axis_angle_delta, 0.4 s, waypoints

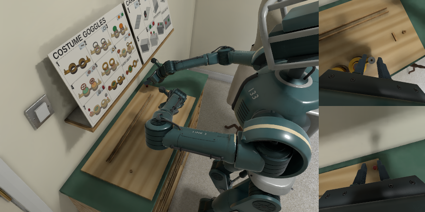R 671 -315 62, 71 -4 -70, -5 -100 0, 31. L 460 -96 86, 35 -28 -89, -62 -78 0, 31. Base. Camera 196 625 911, 27 -65 -71, -92 -39 0

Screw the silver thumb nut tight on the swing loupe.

right position: 0.0 0.0 0.0; rotation: 0.12 0.98 -0.16 0.1
left position: 0.0 0.0 0.1; rotation: 0.62 0.78 0.02 25.7
base: 0.0 0.0 0.0
